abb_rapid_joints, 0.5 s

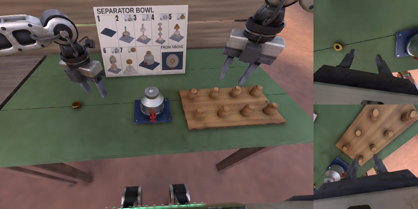R joints 110 58 -100 111 -78 93 -98, 406 -249 177, 0 0 -100, -50 -87 0, 45. L joints 96 48 -98 104 -87 85 32, 443 205 100, 0 -1 -100, -39 -92 0, 61. Torso joints 377. Base. Head -3 52. Camera 115 -3 423, 62 -3 -78, -4 -100 0
T_ROB_R: MoveAbsJ [110.0,58.1,-99.8,111.2,-77.9,92.9,-97.7], vmax, fine, tool0;
T_ROB_R: g_MoveTo 45.4;
T_ROB_L: MoveAbsJ [96.0,48.2,-98.1,103.8,-86.9,85.2,32.3], vmax, fine, tool0;
T_ROB_L: g_MoveTo 61.3;
Set_torso [376.9];
Set_base [0.0,0.0,0.0];
Set_head [-2.6,51.7];

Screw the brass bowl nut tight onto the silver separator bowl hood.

T_ROB_L: MoveAbsJ [94.1,57.8,-102.0,98.6,-89.2,81.1,38.1], vmax, fine, tool0;
Set_base [-0.2,0.1,0.0];
Set_head [-2.5,51.6];
